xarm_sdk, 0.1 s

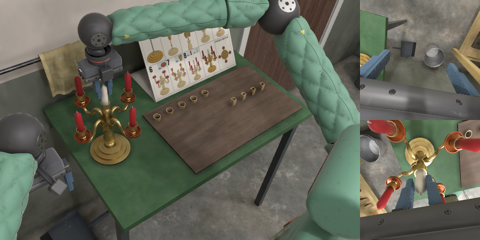R 740 185 275, -1 -1 -100, -7 -100 1, 23. L 499 471 295, 0 0 -100, 0 100 0, 110. Base. Camera 21 532 1019, 50 -46 -74, -62 -78 7
right.set_servo_cartesian([739.8, 184.9, 274.8, 179.6, 0.3, -3.7])
right.set_gripper_position(177)
left.set_servo_cartesian([499.1, 471.3, 295.4, -179.9, -0.2, -180.0])
left.set_gripper_position(850)
base.move(0.0, 0.0, 0.0)

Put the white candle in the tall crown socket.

right.set_servo_cartesian([739.4, 183.9, 275.3, 179.8, 0.0, -3.7])
right.set_gripper_position(239)
left.set_servo_cartesian([498.9, 470.9, 295.5, -180.0, -0.1, -180.0])
